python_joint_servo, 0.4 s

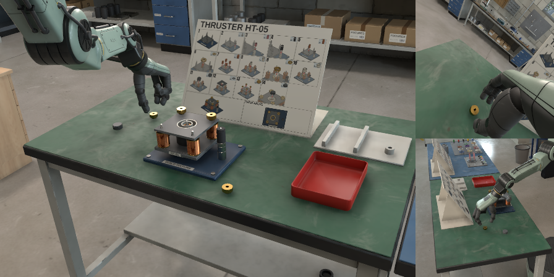R joints -39 28 52 -20 -48 34, 627 394 53, 0 -1 -100, 97 24 -1, 47, tips 20 23 148, 31 89 150, 8 89 149, -13 48 79. Torso joints 824. Base. Camera -84 -589 565, 61 64 -47, 71 -71 -5
arm.servo_j([-0.677, 0.492, 0.910, -0.355, -0.845, 0.594])
arm.gripper.move(0.047)
arm.move_thumb(0.020, 0.023, 0.148)
arm.move_index(0.031, 0.089, 0.150)
arm.move_middle(0.008, 0.089, 0.149)
arm.move_ring(-0.013, 0.048, 0.079)
torso.move(0.824)
base.move(0.000, 0.000, 0.000)

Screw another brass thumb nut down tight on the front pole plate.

arm.servo_j([-0.672, 0.496, 0.878, -0.346, -0.799, 0.584])
arm.move_index(0.030, 0.089, 0.150)
arm.move_middle(0.008, 0.088, 0.149)
base.move(0.000, 0.000, -0.001)
